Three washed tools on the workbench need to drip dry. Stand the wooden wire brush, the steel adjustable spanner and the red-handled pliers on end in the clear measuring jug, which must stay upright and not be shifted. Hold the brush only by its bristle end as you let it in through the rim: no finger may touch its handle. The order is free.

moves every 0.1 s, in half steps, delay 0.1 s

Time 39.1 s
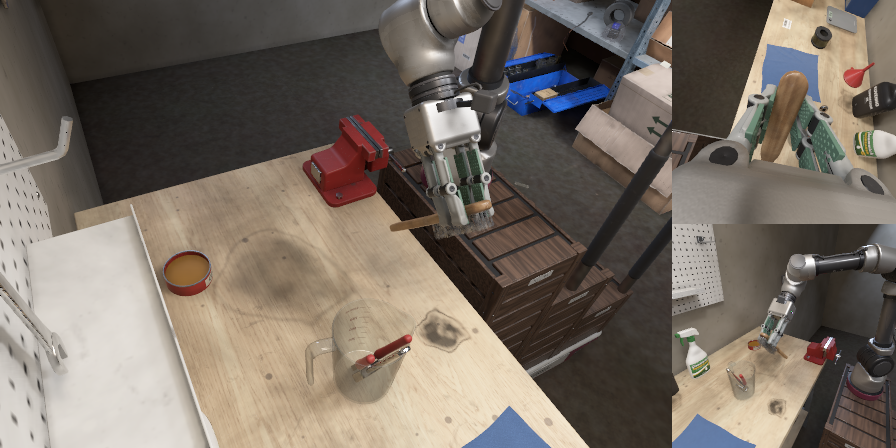C546 R548611364533568434411500455029

R434450439467486480500
R432460438467488480500
R437476441472490484500
R447490451478494486500
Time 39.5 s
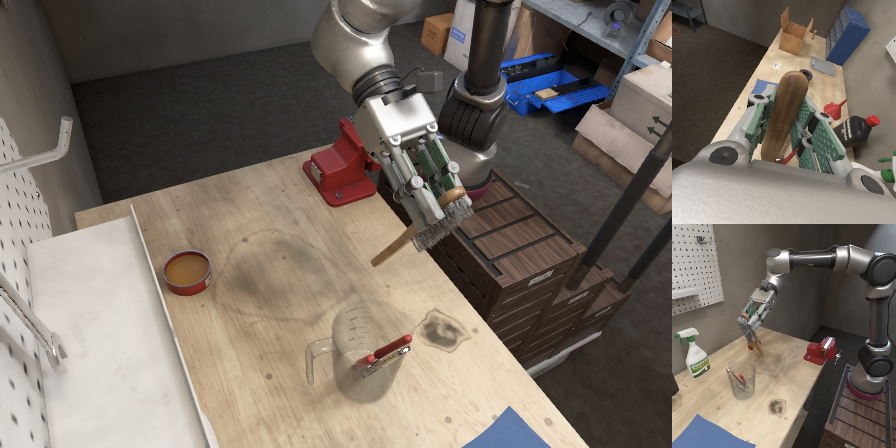C546 R534600351548546425416500446029

R461500465484498488500
R474504478490500493500
R489502489495500496500
R495500496
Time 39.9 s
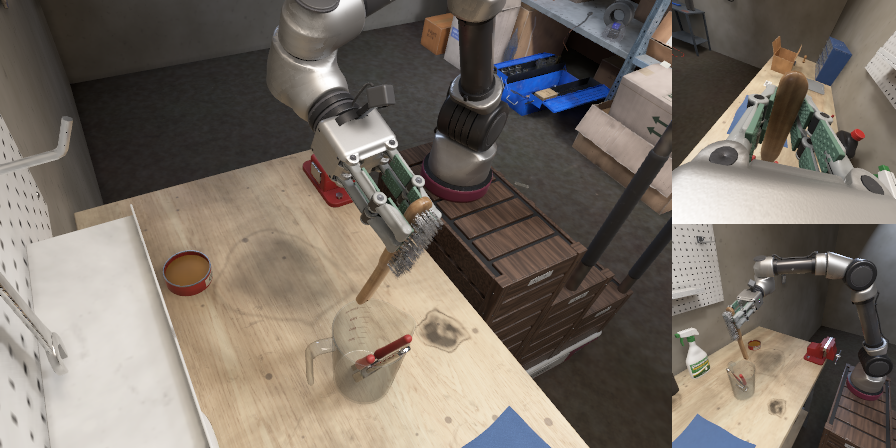C546 R525599342554532422418500443029

R500498500498500499500
hold
hold
hold
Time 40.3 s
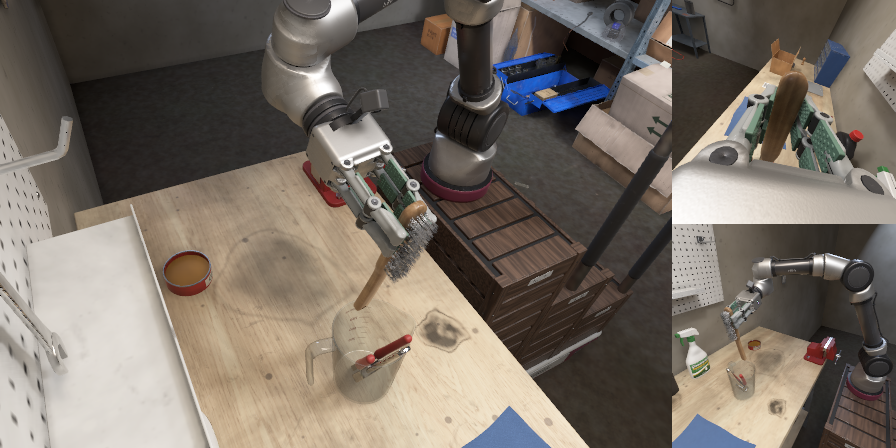C546 R524599342554531422418500443029

R502516501
R504536501502500501500
R504558501
R504568501503500502500
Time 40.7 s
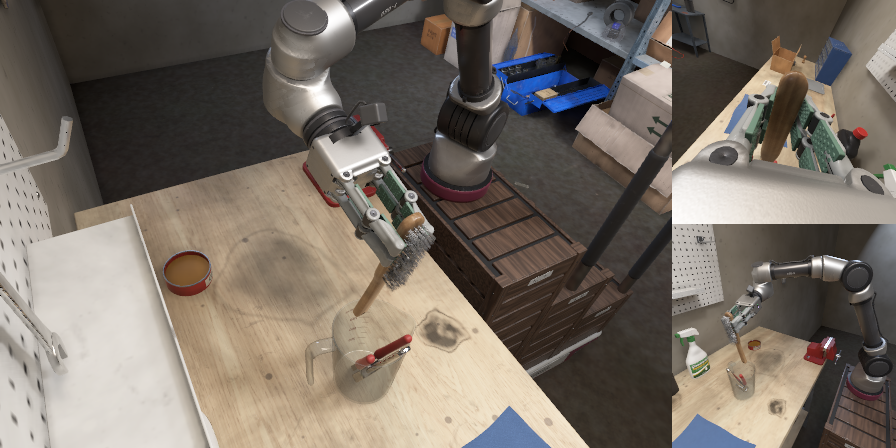C546 R524605342554531422418500443029

R504580501503500502500
R506584499503500502500
R504586501503500502500
R504582501503500502500
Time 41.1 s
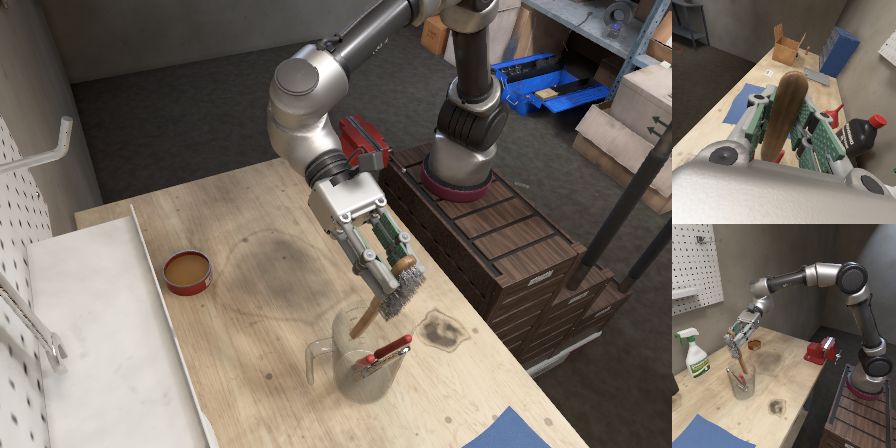C546 R525623341553533422418500443029

R504574501503500502500
R504562501503500502500
R504546501
R504530501502500501500
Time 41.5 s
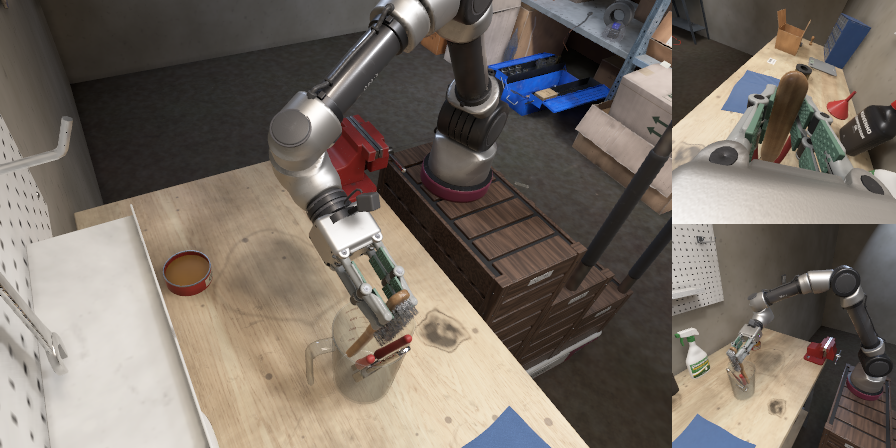C546 R525638341553536423418500443029

R503518502
R503510502
R502504501
hold
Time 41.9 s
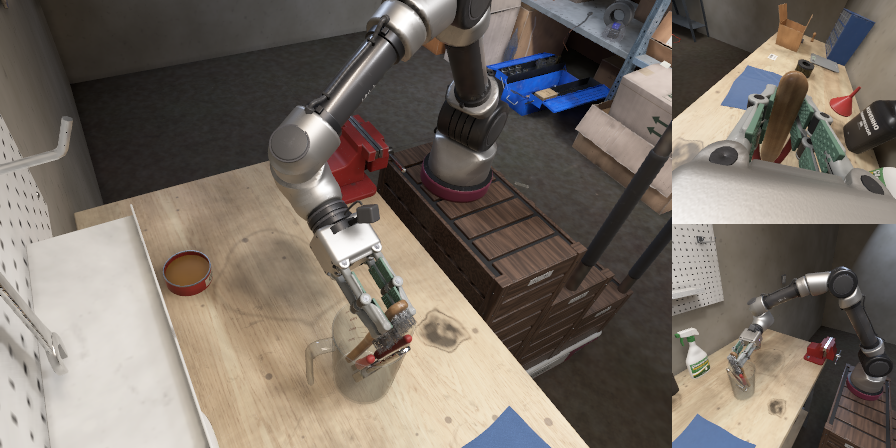C546 R526643341553536423418500443029

hold
R500498503500500500517
hold
hold
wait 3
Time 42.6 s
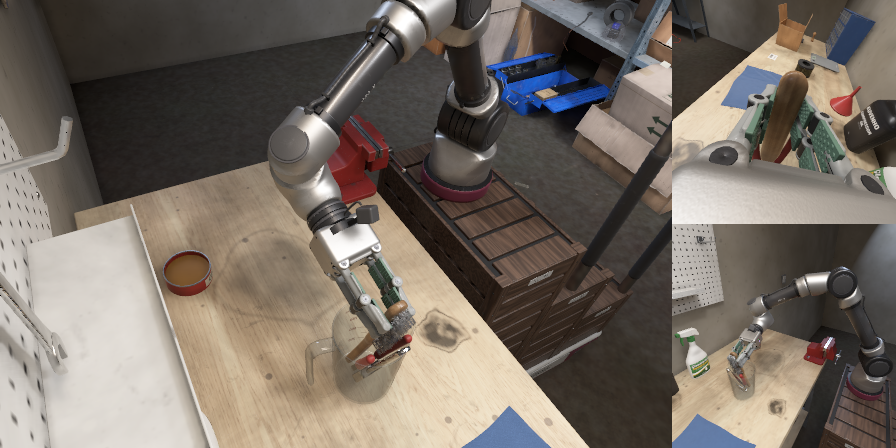C546 R526643341553537423418501443032

hold
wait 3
R496488512
R486480525
R478472539
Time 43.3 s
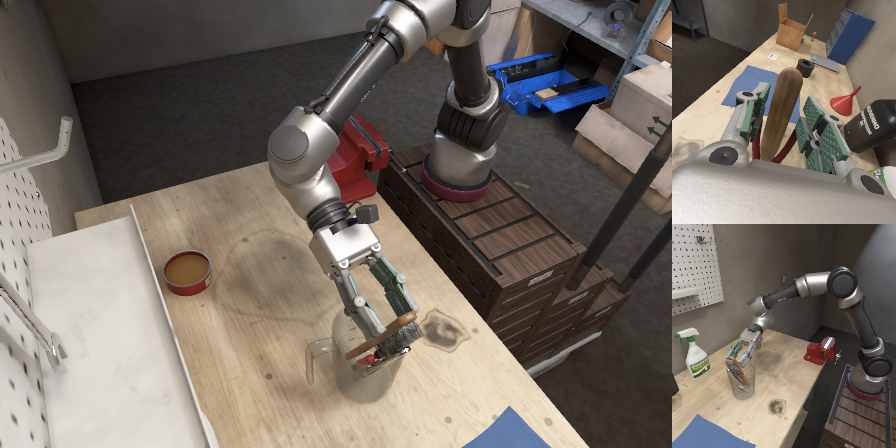C546 R525642342553537423418500443046

R472468546
R467458553
R466456554
R469458550
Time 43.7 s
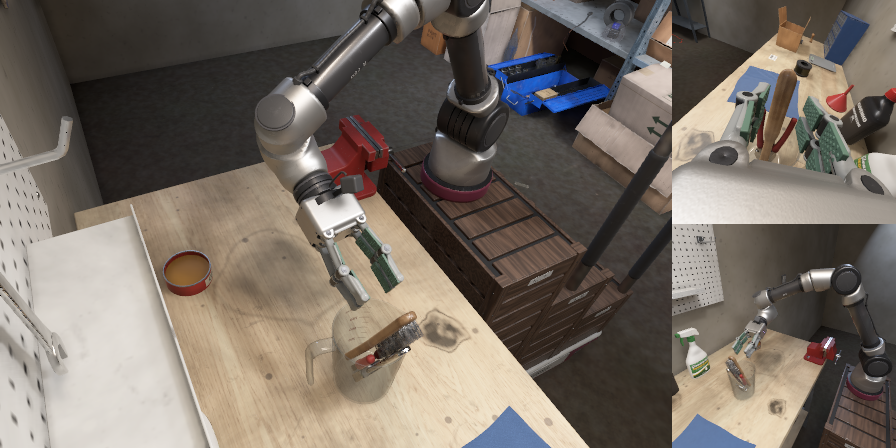C546 R519636351553536423418500443046

R476464542
R482474529
R490480520
R497488510
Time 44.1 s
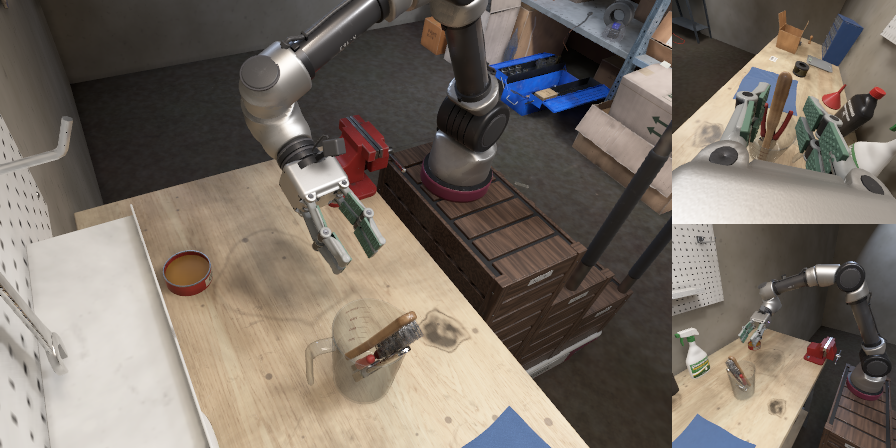C546 R513629360553536423418500443046

hold
hold
hold
hold
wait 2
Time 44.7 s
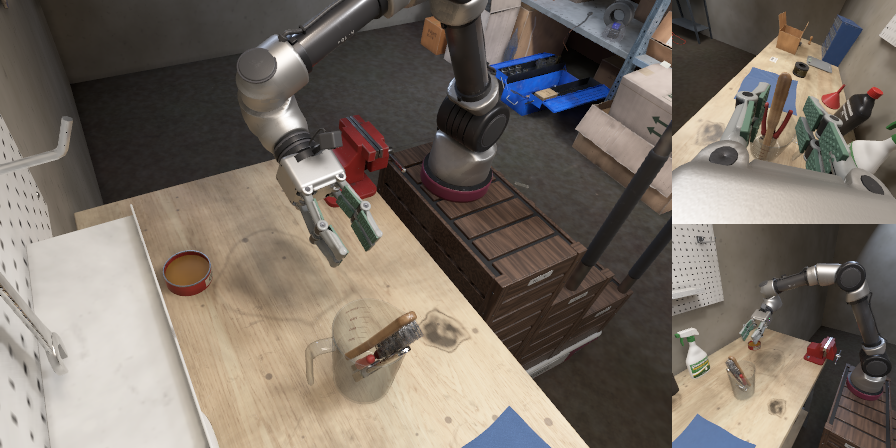C546 R512628361553536423418500443046

R504498498
hold
R503496500
hold
hold
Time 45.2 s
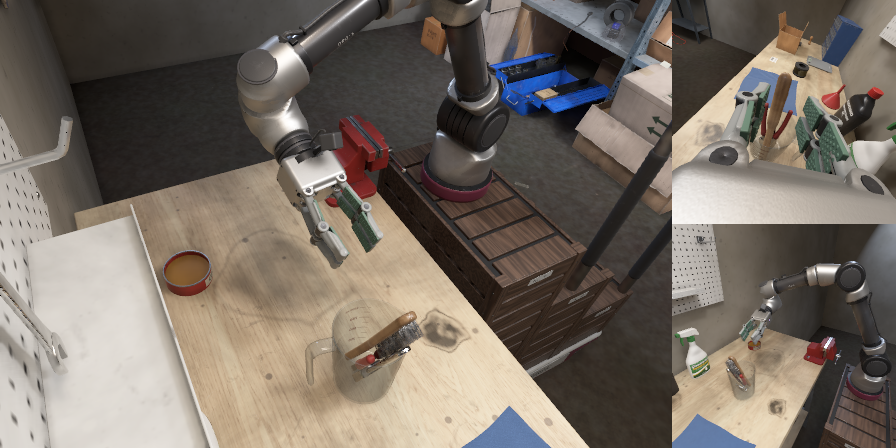C546 R512628360553536423418500443046

hold
hold
hold
hold
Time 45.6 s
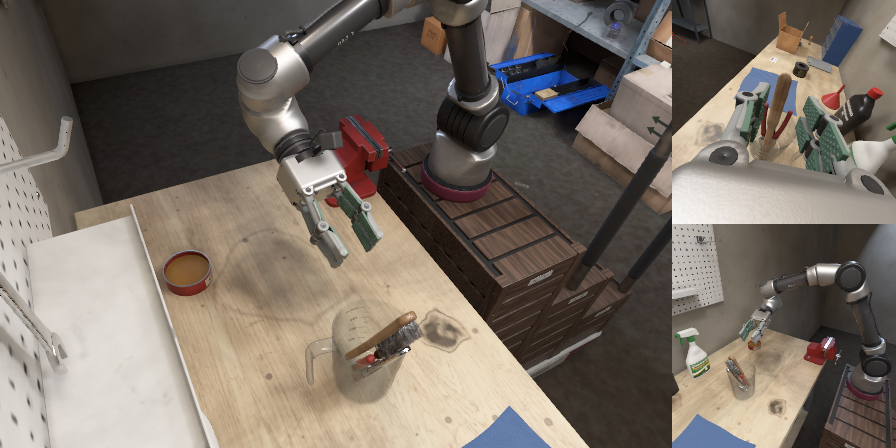C546 R512628361553536423418500443046

hold
hold
hold
hold
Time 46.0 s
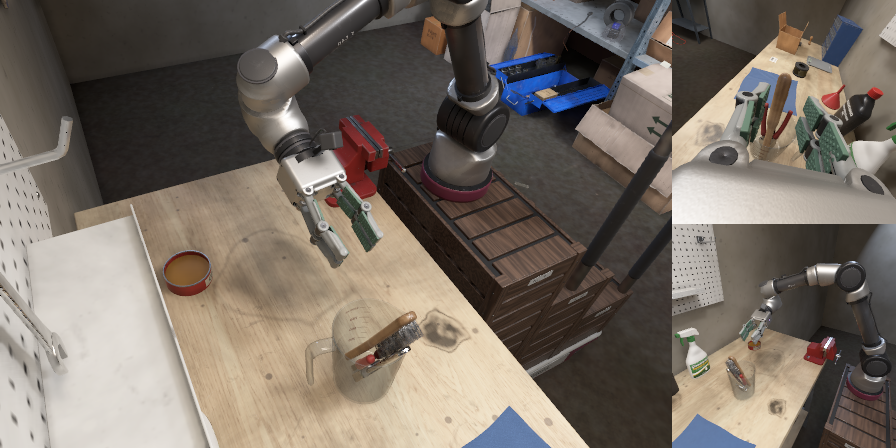C546 R512628361553536423418500443046

done
